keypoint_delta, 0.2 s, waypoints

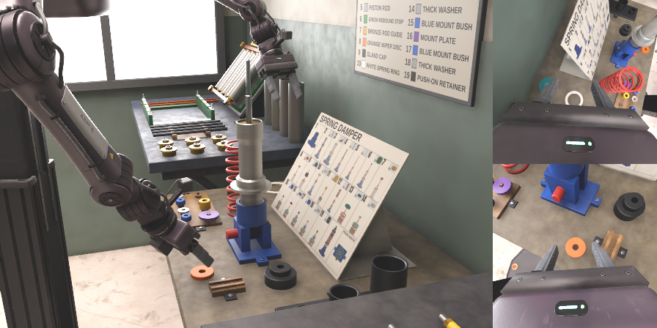R -121 520 970, 43 79 44, 71 0 -70, 66. L 111 274 1453, 30 81 -50, -86 0 -51, 66. Base. Camera 575, -1 31 95, 100 3 0

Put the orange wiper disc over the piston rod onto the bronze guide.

R504515503 L500500500
